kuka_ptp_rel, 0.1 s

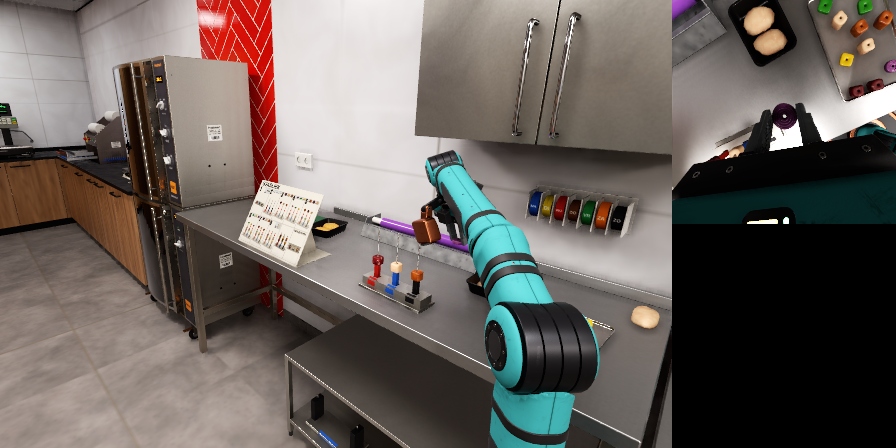R joints -57 0 78 -19 91 -121, 456 471 237, 38 -3 -93, -7 -100 0, 33. Base. Camera -396 -180 602, 52 80 -31, 84 -55 1

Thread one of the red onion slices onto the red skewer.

PTP_REL {A1 -1.78, A2 1.75, A3 -2.39, A4 0.09, A5 0.48, A6 -0.49}
GRIP(28.1)
